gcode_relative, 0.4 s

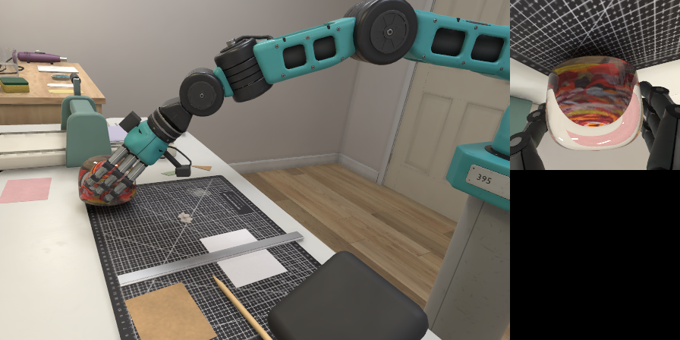R 768 -337 59, 62 -28 -73, 41 91 0, 87, tips 0 -52 122, 19 49 123, 0 50 124, -19 46 123. Camera 856 262 325, -51 -78 -37, -85 51 12

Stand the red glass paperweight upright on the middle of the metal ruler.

G91 G1 X-5.3 Y8.3 Z14.1 A-0.2 B-0.3 C0.5 S72.5
